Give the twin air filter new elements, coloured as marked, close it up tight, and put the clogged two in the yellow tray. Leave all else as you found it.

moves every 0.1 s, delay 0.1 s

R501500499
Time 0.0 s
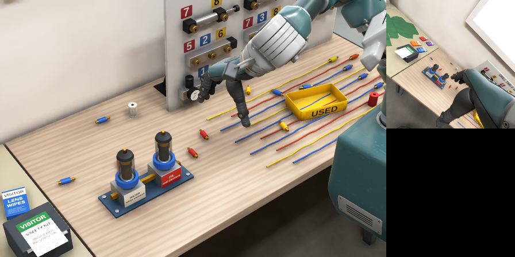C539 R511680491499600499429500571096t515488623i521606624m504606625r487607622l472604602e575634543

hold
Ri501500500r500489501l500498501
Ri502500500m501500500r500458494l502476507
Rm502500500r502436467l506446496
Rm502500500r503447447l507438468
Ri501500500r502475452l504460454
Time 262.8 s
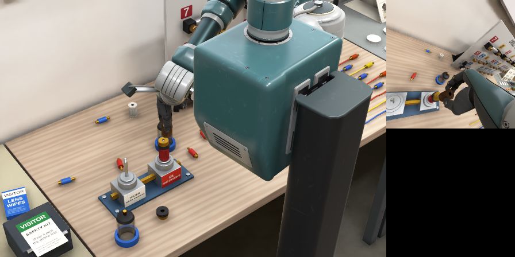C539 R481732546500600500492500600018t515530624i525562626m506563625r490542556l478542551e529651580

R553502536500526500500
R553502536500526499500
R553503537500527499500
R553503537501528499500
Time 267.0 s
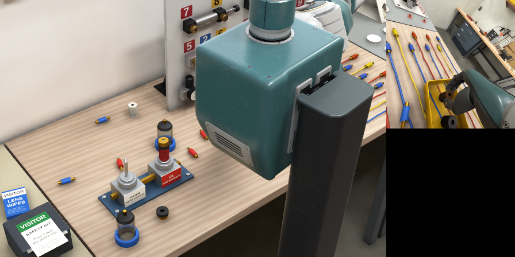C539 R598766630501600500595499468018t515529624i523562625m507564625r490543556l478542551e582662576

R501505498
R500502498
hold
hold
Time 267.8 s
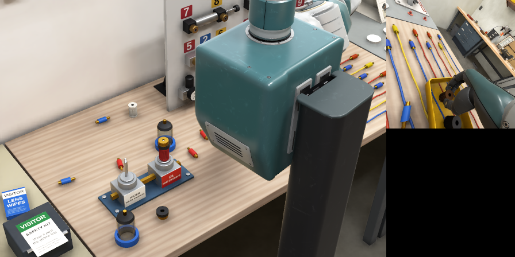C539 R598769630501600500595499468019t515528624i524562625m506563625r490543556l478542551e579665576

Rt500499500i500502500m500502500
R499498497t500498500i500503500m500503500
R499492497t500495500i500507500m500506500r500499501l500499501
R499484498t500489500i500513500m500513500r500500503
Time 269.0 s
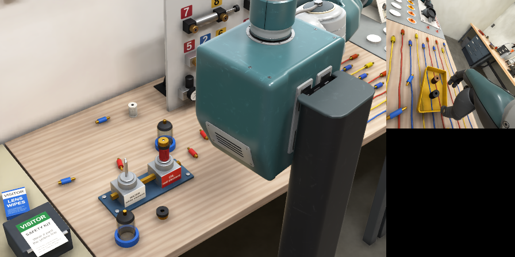C539 R576748621500600500600500498056t515511624i524582625m506582625r490540565l478539559e594648573

R439493475500471500500
R438493475500470501500
R438495476499470501500
R438496477499469500500
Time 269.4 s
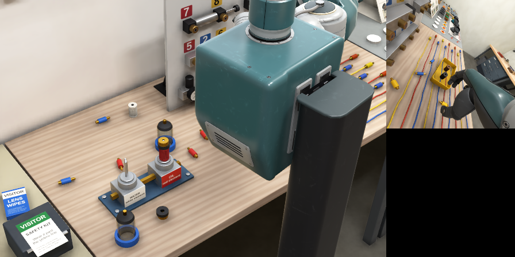C539 R551745611501600500592499538056t515511624i524582625m506582625r490540566l478539559e588647576

R437498478500469500500e465500512
R437498479500470501500
R437499481500471501500
R437500482500472500500
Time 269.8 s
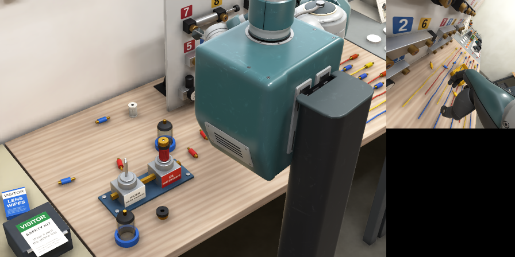C539 R525744603501600500568499574056t515511624i524582625m506582625r490540566l478539559e574647581

R436502484500473500500
R435503486500475501500
R435504489500477501500e453504500
R435505491500480501500e453502498
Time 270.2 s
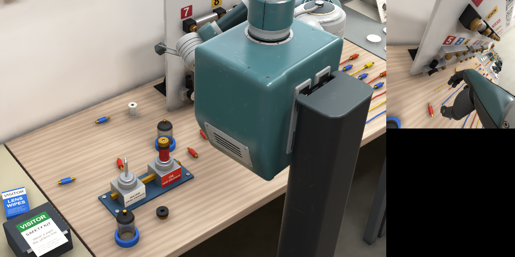C539 R499744596501600500535500594056t515511624i524582625m506582625r490540566l478539559e556649583

R436507496500486500500
R437509501500493500500
R439511508
R443514515500499501500
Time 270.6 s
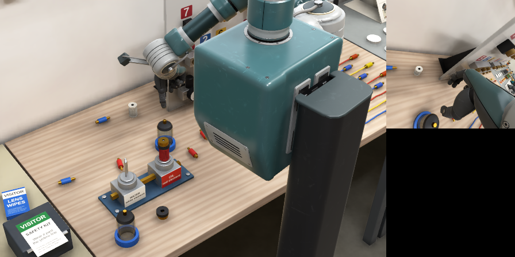C539 R472747595501600500515500599056t515511624i524582625m506582625r490540566l478539559e535652581

R454516524
R466516530
R480514532
R489513531
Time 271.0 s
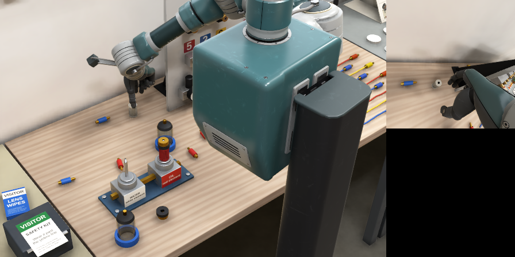C539 R452754604501600499514501599056t515511624i524582625m506582625r490540566l478539559e519660574

R496512525
R499511516
R501509507501500500500
R500506502
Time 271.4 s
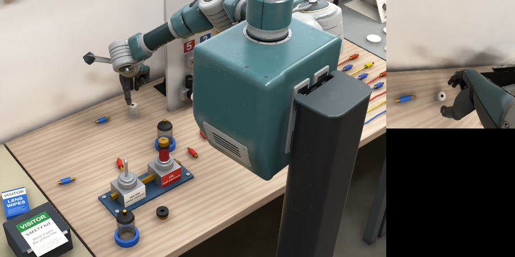C539 R449759614500600499514501599056t515511624i524582625m506582625r490540566l478539559e514666570

R501504499
hold
hold
hold
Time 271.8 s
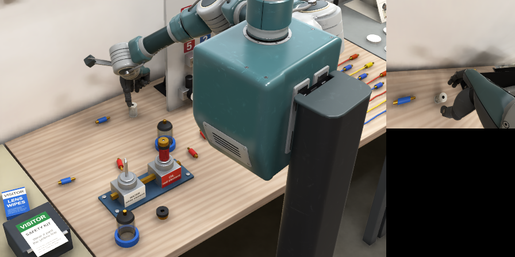C539 R449762615500600500513500599056t515511624i524582625m506582625r490540566l478539559e513668568

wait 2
R500504498t500503500i500497500m500497500
R500511497t500509500i500492500m500492500
R500518496t500512500i500488500m500488500
R500520496t500511500i500489500m500488500
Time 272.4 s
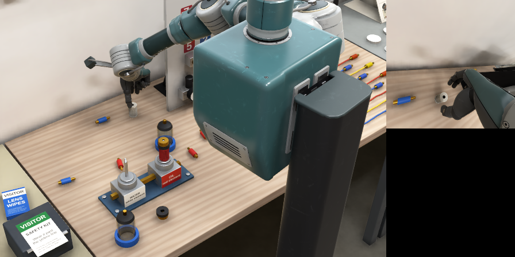C539 R449764615500600500514500599050t515514624i524579625m506580625r490540566l478539559e512669567

R501516497t500510500i500489500m500488500
R501510498t500510500i500491500m500490500
R501504499t500508500i500496500m500495500
Rt500501500i500496500m500499500
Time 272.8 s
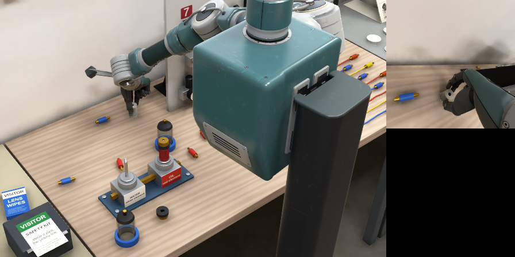C539 R449771615500600500514500599023t515527625i524565625m506565625r490540566l478539559e510674564

Rt501506498i499499499m500497498r500500499
Rt501513496i499495498m499493497r500500497l501500497
Rt502519493i498492497m499491496
Rt502518494i499492498r500500497
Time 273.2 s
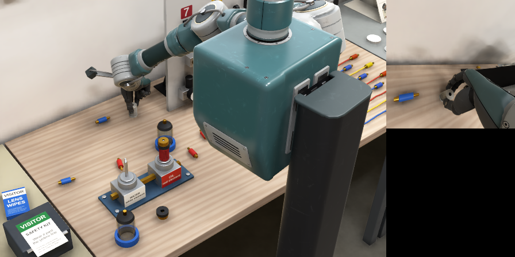C539 R449771615500600500514500599019t515529624i523564625m506563625r490540564l479539558e510675563

Rt502518494i499491498m500491497r500500497l501500498
Rr500500497l500500498
Rr500500497l500500498
Rt501517495r500500497l500500498
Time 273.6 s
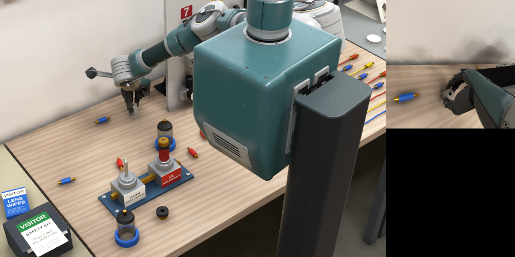C539 R449771615500600500514500599018t515530624i524563625m506563625r490540561l479540555e510675563

hold
Rr500501497l500501498
R500499498
R501493498
R501485497r499501499l500501499
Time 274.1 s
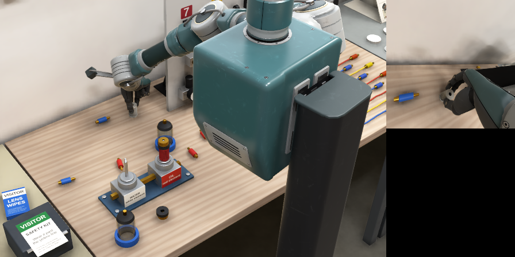C539 R449771615500600500514500599018t515529624i524563625m506563625r490541557l479540552e510675563

R502471496
R502460491
R502452479r500501499l500501499
R502452465
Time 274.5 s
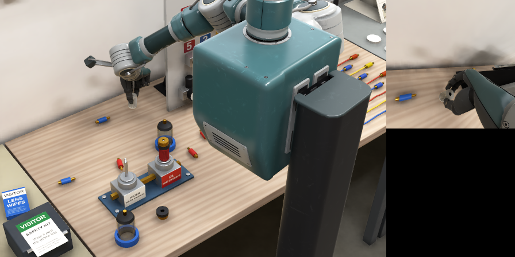C539 R449758612500600500514500599018t515529624i524563625m506563625r490542557l478541552e514666570

R502456453500499500500
R502463446
R503470442
R503475440499499499500
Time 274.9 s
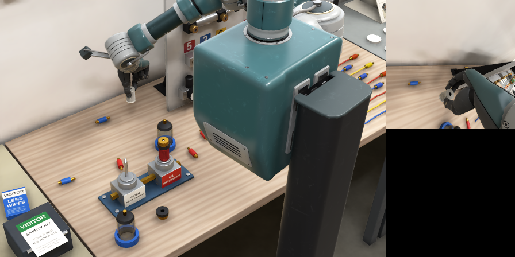C539 R450742594499600501513499599018t515529624i524563625m506563625r490542556l478542551e519653576

R503478438
R502482436500499500500
R502485435500499500500
R503488435
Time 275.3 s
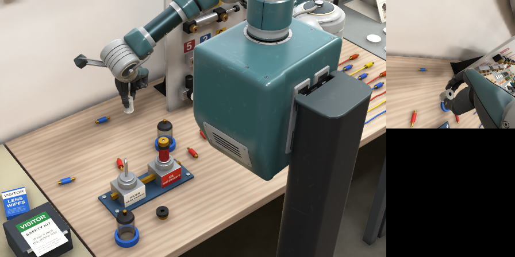C539 R451733569499600501511499599018t515529624i524563625m506563625r490542556l478542551e517648575

R503491437499499499500
R503494440
R502497446500499500500
R502499451500499500500
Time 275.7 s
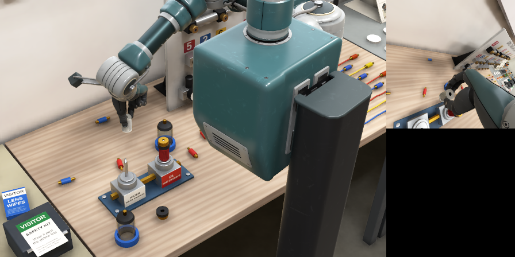C539 R453730544500600500510500599018t515529624i524563625m506563625r490542556l478542551e508649570

R502502458
R502505465
R501510476
R501513486
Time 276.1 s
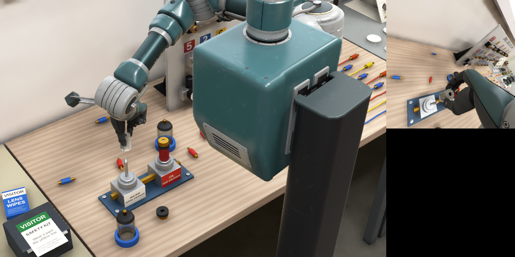C539 R453731528500600500509500600018t515529624i524563625m506563625r490542556l478542551e499653563

R501512494
R500509498
R500505499
hold
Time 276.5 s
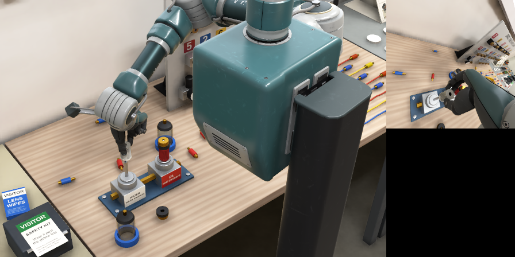C539 R453736526500600500509500600018t515529624i524563625m506563625r490542556l478542551e497657560

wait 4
R500500500
hold
hold
hold
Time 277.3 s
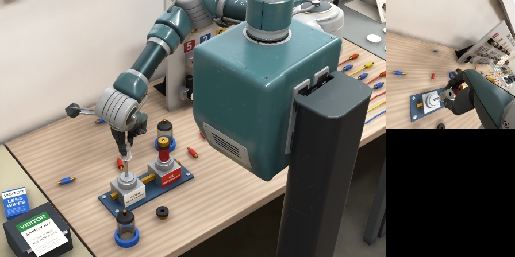C539 R453736527500600500509500600018t515529624i524563625m506563625r490542556l478542551e497657560

R499502498
R499505498
R499505498
R500504499
R500502499
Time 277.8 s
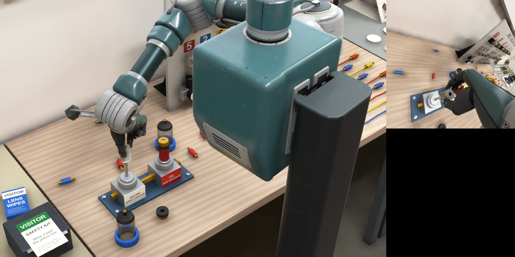C539 R453737526500600500509500600018t515529624i524563625m506563625r490542556l478542551e497658560

hold
hold
R500506499
R500514499
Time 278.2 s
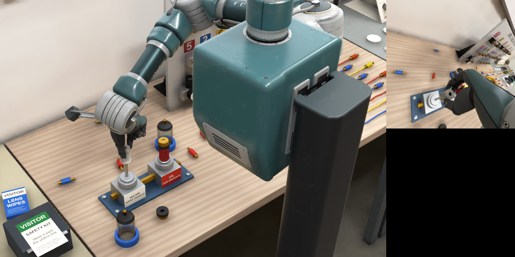C539 R453738527500600500509500600018t515529624i524563625m506563625r490542556l478542551e497658560

R500522498
R500525498
R500524499
R501520499i498491497r500501500
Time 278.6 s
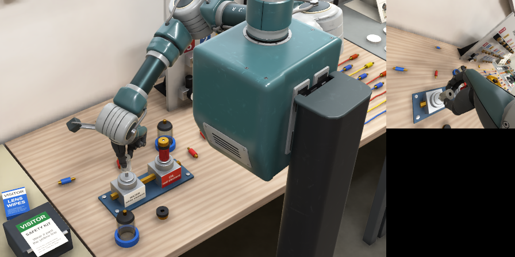C539 R453747526500600500509500600018t515529624i524563625m506563625r490542556l478542551e497662558

R501513499
R501508498
R500504499t501514496i499492497m500492497
R500502499t501512497i499493498m500494498
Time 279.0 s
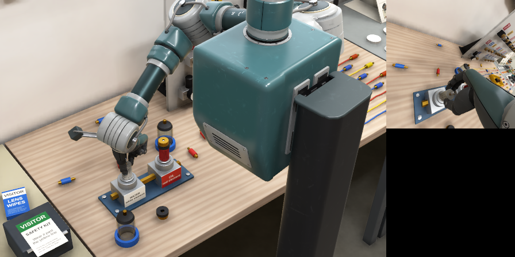C539 R453752526500600500509500600018t515529624i523563625m506563625r490543556l478542551e497666557

Rt501515496m500493498
Rt502517495i499492497m500492497
Rt501514496i499493498m500494498
Rt500505499i500498499m500498499
Rt500499500i500501500m500501500
Rt500498500i500502500m500501500
Rt500498500i500502500m500502500
Rt500498500i500503500m500503500
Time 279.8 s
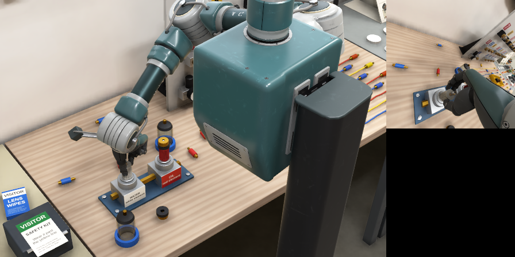C539 R453752527500600500509500600022t514527624i524564624m506564625r490543556l478542551e497666557

R500500498t500495500i500506500m500507500r500499501l500499501
R500493498t501489500i500512501m500512501r500500503
R501485498t501485500i500516501m500516501r500499504l500499504
R501472499t501486500i500515500m500514500r500498507l501498506
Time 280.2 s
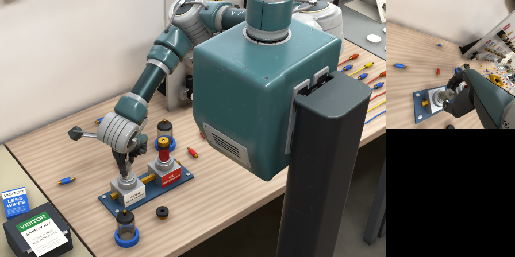C539 R453751526500600500509500600038t515520624i524573625m506573625r490542558l478541552e496666557

R505465496500499500500i500509500m500509500r500499504
R520473485500498500500t500496500r500501503l500500503
R537492473500497500500r500500502l500500502
R543513469500495500500
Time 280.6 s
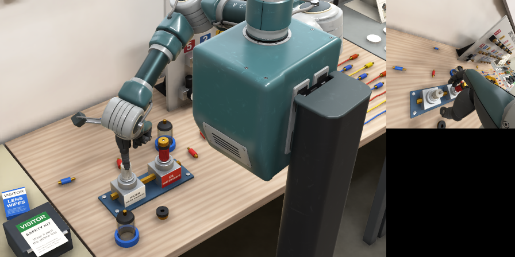C539 R458740523500600500507500600061t515508624i524585625m506585625r490542563l478540557e497659560

R539526471500495499500l501499502
R530534477500496499500r500499501
R522535483500496500500r500499501
R514534489500497500500r500500501
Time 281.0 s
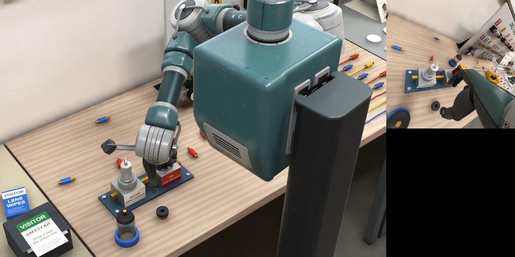C539 R473751512500600500501500600061t515508624i524585625m506585625r490540565l479539559e497668556

R509531493500498500500r500500501
R504526496
R502520497500499500500
R500514498
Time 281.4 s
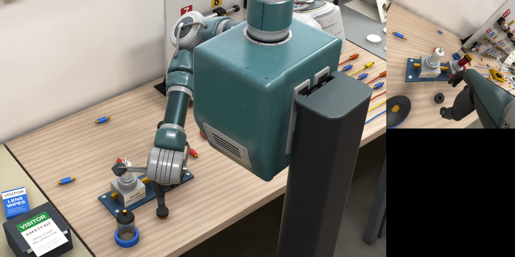C539 R476762510500600500499500600061t515508624i524585625m506585625r490540566l479539560e498676552

R500509499500499500500
hold
R500501499
hold
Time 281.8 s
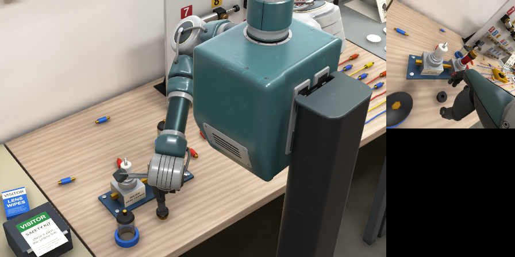C539 R476766510500600500497500600061t515508624i524585625m506585625r490540566l479539560e498678551

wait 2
R500506499t500507500i500494500m500494500
R500512499t500512500i500489500m500489500
R500518498t500512500i500488500m500488500
R500520498t500511500i500488500m500488500e508517495
R500518498t500509500i500489500m500489500e511518497
